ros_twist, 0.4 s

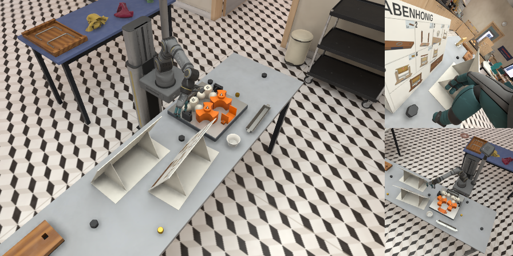R 480 -314 214, 0 0 -100, 4 -100 0, 50, tips 13 8 105, 20 71 106, 5 71 105. Base. Camera 1199 -1140 1334, -41 52 -75, 78 62 1

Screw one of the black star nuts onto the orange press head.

twist: {linear: {x: -0.001, y: 0.003, z: 0.001}, angular: {x: 0.00, y: 0.00, z: 0.00}}
gripper: {position: 0.049}
thumb: {thumb_x: 0.000, thumb_y: 0.000, thumb_z: 0.000}
index: {index_x: 0.000, index_y: 0.000, index_z: 0.000}
middle: {middle_x: 0.000, middle_y: 0.000, middle_z: 0.000}
cmd_vel: {linear: {x: 0.008, y: -0.037}, angular: {z: 0.000}}
